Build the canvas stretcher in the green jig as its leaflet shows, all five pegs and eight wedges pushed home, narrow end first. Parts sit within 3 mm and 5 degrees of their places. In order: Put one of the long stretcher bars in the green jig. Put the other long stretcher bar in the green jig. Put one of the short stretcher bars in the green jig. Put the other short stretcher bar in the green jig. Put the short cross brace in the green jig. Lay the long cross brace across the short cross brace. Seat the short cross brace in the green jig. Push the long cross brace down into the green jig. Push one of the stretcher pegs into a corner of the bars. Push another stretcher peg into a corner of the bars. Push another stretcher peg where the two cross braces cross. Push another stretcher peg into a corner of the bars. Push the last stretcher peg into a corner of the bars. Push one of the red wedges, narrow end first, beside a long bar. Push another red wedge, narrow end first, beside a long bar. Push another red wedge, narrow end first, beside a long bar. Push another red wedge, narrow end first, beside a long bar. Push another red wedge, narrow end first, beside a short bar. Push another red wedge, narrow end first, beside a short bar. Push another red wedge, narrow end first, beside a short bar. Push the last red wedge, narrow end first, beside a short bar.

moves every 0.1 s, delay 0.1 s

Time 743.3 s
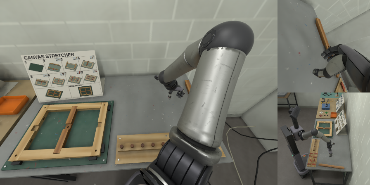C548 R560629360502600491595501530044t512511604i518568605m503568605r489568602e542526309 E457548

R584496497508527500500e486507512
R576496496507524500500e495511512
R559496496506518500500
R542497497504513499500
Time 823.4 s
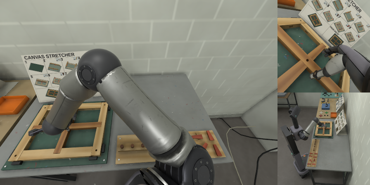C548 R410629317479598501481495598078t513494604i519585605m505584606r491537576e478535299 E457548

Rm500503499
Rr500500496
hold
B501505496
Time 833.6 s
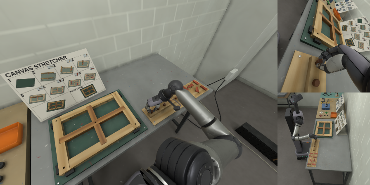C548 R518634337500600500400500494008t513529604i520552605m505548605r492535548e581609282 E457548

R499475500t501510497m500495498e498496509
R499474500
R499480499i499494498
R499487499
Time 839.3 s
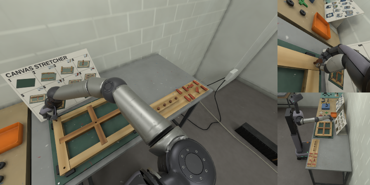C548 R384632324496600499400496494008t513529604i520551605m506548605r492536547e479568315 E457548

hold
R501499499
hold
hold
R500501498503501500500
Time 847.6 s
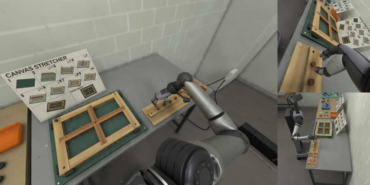C548 R528629344500600499400500494030t512518604i520560605m505561605r492534555e583603285 E457548

R498524499
R498524499e499507495
R499517500
R499510500
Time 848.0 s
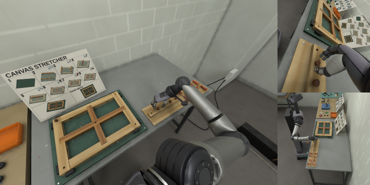C548 R528636344500600500400500494030t512518604i520560605m505561605r492534555e583604283 E457548

hold
hold
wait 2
Rt500504500i500495500m500495500
hold
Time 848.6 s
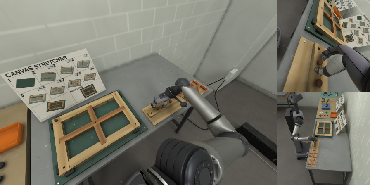C548 R528637344500600500400500494030t512518604i520560605m505561605r492534555e583605283 E457548

Rt500504500i500495500m500495500
Rt500504500i500495500m500495500
Rt500504500i500495500m500495500
Rt500504500i500495500m500495500
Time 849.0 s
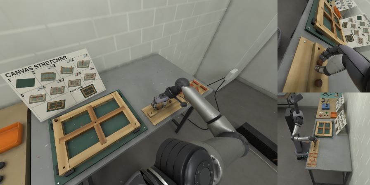C548 R528637344500600500400500494018t513522604i520553605m505554606r492534555e583605283 E457548

Rt500504500i500495500m500494500
Rt500505500i500495500m500494500
Rt500503500i500494500m500494500
Rt500503499i500498499m500498499
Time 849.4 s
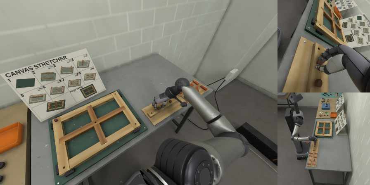C548 R528637344500600500400500494010t513526605i520549606m505549606r492534555e583605283 E457548

Rt501508497i499497498m500497497r500500499
Rt501512496i499496497m500496496r500500497
Rt501511497i499496498
Ri499495498m500494498
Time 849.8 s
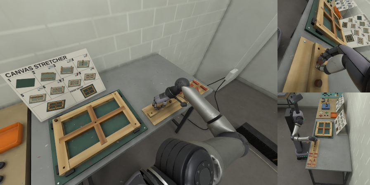C548 R528637344500600500400500494009t513527604i520548605m505549605r492534553e583605283 E457548

Rr500500498
Rr500500498
hold
Rr500500498
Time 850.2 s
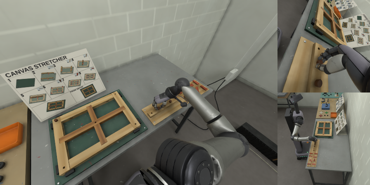C548 R528637344500600500400500494009t513527604i520548605m506548606r492534551e583605283 E457548

hold
R499498499
R499494499r500501498
R499490499
R499487499
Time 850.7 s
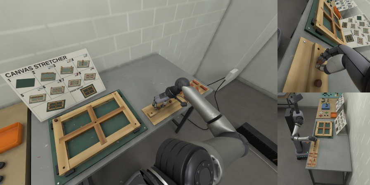C548 R528636344500600500400500494009t513527604i520548605m506548606r492535548e583604283 E457548

R499484500
R499479500r500501499
R499476500
R499474499
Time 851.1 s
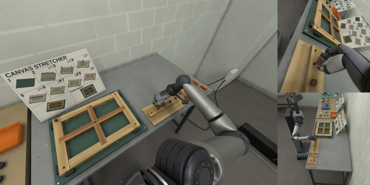C548 R528631344500600500400500494009t513527604i520548605m506548606r492536547e584603284 E457548

R499478499
hold
hold
R499497500
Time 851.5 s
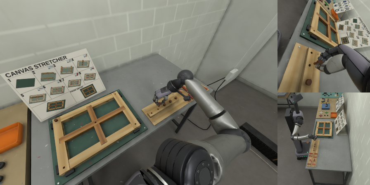C548 R528625344500600500400500494009t513527604i520548605m506548606r492536547e584601285 E457548

hold
hold
hold
R493499498
R484499496500499500500e497502504
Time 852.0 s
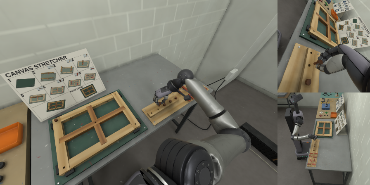C548 R528625344500600500400500494009t513527604i520548605m506548606r492536547e584601286 E457548

R468500492500497500500
R452500488501495500500
R437500483501494500500
R427499479501493500500
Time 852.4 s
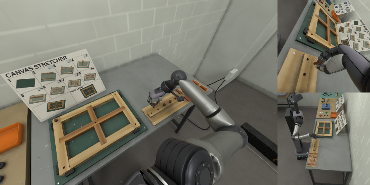C548 R515625341501600501400501490009t513527604i520548605m506548606r492536547e582600290 E457548

R421499475501492500500e486471543
R419499472501491500500e480460550
R419499469501491500500
R420499467501492500500
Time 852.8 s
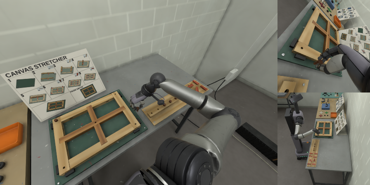C548 R493625334501600502402502482009t513527604i520548605m506548606r492536547e579592301 E457548

R422500464501493501500
R424500461501494501500
R426501457
R427501453500497501500
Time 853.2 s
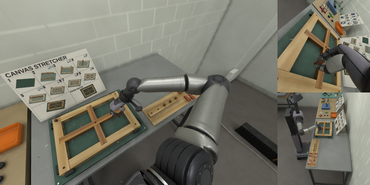C548 R469624324502600504403503475009t513527604i520548605m506548606r492536547e565568318 E457548

R429500448500498501500t502511497i499495499m499494497e409444517
R431500443500499501500e406452506
R435500438500502501500e406458495
R439500435500504501500e409467487
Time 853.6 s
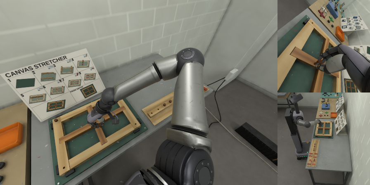C548 R447624309502600505404503473008t514527604i521548606m505548605r492536547e537548326 E457548

R443500431500507501500e415480483
R446499429500509501500e421493482
R451499430500511501500e427502480
R457499433500512501500e434506477
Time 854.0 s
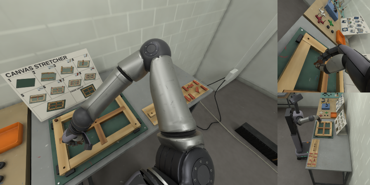C548 R428625286504600505402504482008t514527604i521548606m505548605r492536547e504540320 E457548

R467501444500511502500t499510497e447508479
R477504458500509502500e459509482
R486509474500506501500e472511489
R493513486t499506498i499496499m500496498
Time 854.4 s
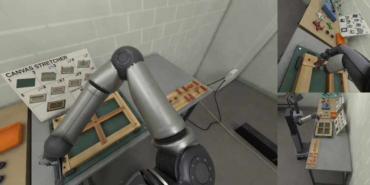C548 R420626272503600505400503492008t514527604i521548606m505548605r492536547e491541315 E457548

R497512493r500500501
hold
Rt500507498i499497499
hold
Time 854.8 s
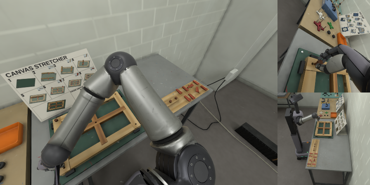C548 R419629269503600505400503494009t513526604i521548606m505548605r492536548e486544314 E457548

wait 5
R501499499
hold
hold
hold
R500502499497501501500
R500504500494501502500
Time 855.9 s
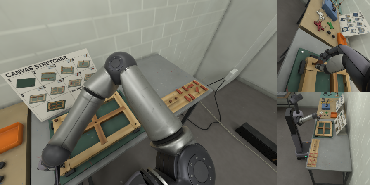C548 R419629269503600505400503494009t513526604i520548606m505548605r492536548e487545314 E457548

R500505500494501502500
R501505500
R500504499
R500505498
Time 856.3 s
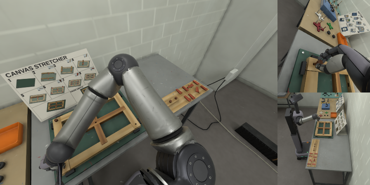C548 R419631269501600499400501495009t513526604i520548606m505548605r492536548e488547316 E457548

hold
hold
hold
hold
